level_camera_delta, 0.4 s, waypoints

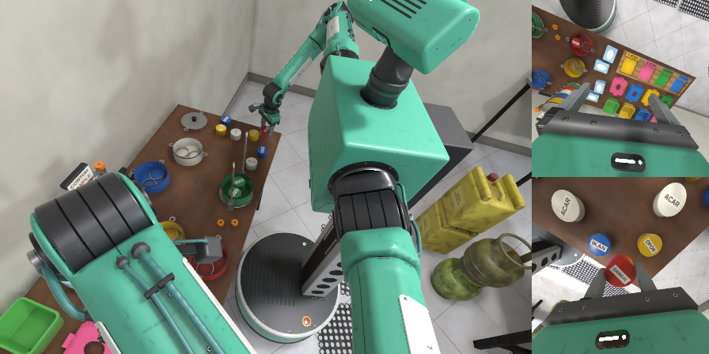R 121 873 982, -1 100 0, -53 0 85, 52. L -115 433 110, -1 100 -1, -6 -1 -100, 110. Base. Camera 1747, 11 78 62, 99 -13 0

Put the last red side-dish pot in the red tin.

R382442415500486500492 L498501500 B500500500
